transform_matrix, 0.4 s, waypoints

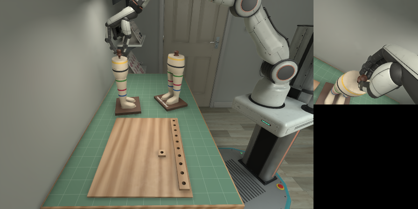R 758 -363 332, 5 -2 -100, 90 -43 5, 15, tips 21 48 176, 34 84 178, 8 83 178, -14 61 79, -31 59 72. Base. Camera 910 464 492, -34 -80 -50, -92 39 1
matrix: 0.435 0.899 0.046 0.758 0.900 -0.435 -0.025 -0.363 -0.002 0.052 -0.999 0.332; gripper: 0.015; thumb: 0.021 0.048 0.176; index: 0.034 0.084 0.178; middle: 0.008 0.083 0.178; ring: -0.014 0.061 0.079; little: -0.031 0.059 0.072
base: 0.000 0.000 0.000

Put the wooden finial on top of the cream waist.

matrix: 0.435 0.899 0.045 0.758 0.900 -0.434 -0.025 -0.364 -0.002 0.052 -0.999 0.329; gripper: 0.000; thumb: 0.022 0.063 0.171; index: 0.032 0.076 0.175; middle: 0.008 0.075 0.174; little: -0.030 0.059 0.072
